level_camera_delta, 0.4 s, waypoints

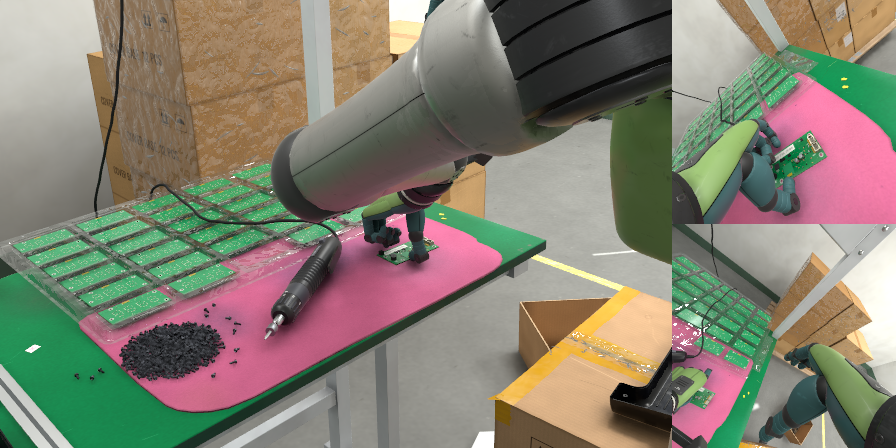R 169 230 1138, 0 100 0, -58 0 81, 96, tips 15 -12 123, 21 106 124, 4 106 125, -13 107 122, -28 104 102. L 73 531 1049, 0 100 1, 60 1 -80, 30, tips 16 -16 107, 16 -79 108, 6 -44 74, -10 -40 66, -22 -39 59. Camera 531, -2 41 91, 100 5 0

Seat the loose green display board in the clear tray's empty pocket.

R500500500 L500505500500500500491t501494499i501506499m500500500r500500500l500500500
